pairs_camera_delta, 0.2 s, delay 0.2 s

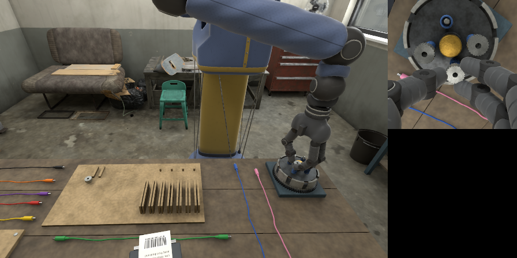R 344 107 669, -2 83 56, 49 49 -72, 11, tips 0 -17 176, 15 19 178, -15 13 178. Base. Camera 579, 1 -82 -57

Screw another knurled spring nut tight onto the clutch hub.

position x=+0 y=+0 z=+0 rotation rx=+0.0 ry=+0.5 rz=+0.4 grip=-11 thumb thumb_x=+0 thumb_y=+5 thumb_z=-1 index index_x=+0 index_y=-6 index_z=-3 middle middle_x=+0 middle_y=-3 middle_z=-1 | base forward=+0 left=+0 turn_left=+0.0
